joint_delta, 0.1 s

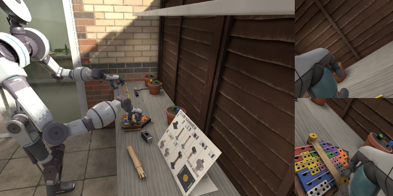R joints 38 26 -38 91 33 -63 8, 716 -90 826, -1 1 -100, 89 47 -1, 9, tips 25 36 133, 27 76 135, 8 56 79. L joints 8 50 -16 120 -3 -53 55, 631 372 951, 45 12 -88, -88 -12 -46, 17, tips 24 -32 133, 25 -85 135, 9 -54 93. Torso joints 562. Base. Camera 570 -1225 1571, 19 89 -42, 98 -20 2

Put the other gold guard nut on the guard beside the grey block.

R465458530529330434696491t501506498i501494498m500500500 L499501501500500501501501t500500500i500500500m500500500 B500500500
